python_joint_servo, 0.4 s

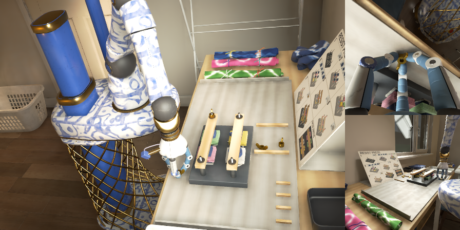R joints 39 30 -12 127 13 24 -157, 294 -273 25, 0 0 -100, -10 99 0, 16, tips 0 -18 147, 13 8 147, -13 8 147. Torso joints 521. Base. Camera 604 -1027 830, -29 76 -58, 96 23 -18
arm.servo_j([0.678, 0.517, -0.206, 2.217, 0.234, 0.425, -2.746])
arm.gripper.move(0.016)
arm.move_thumb(0.000, -0.018, 0.147)
arm.move_index(0.013, 0.008, 0.147)
arm.move_middle(-0.013, 0.008, 0.147)
torso.move(0.521)
base.move(0.000, 0.000, 0.000)

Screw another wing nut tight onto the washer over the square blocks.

arm.servo_j([0.678, 0.518, -0.206, 2.218, 0.234, 0.425, -2.746])
arm.gripper.move(0.000)
arm.move_thumb(0.000, -0.003, 0.142)
arm.move_index(-0.003, -0.002, 0.139)
arm.move_middle(0.002, 0.000, 0.139)
